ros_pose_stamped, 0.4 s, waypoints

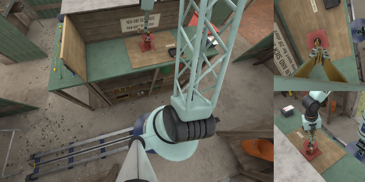R 823 -97 195, -1 -1 -100, -90 43 0, 0. Camera 39 195 703, 40 -11 -91, -26 -97 0
pose: {position: {x: 0.8234, y: -0.0971, z: 0.1951}, orientation: {x: 0.533, y: -0.846, z: 0.001, w: 0.004}}
gripper: {position: 0.0000}

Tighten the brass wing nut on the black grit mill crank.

pose: {position: {x: 0.8252, y: -0.1275, z: 0.2070}, orientation: {x: 0.533, y: -0.846, z: -0.001, w: 0.000}}
gripper: {position: 0.0320}
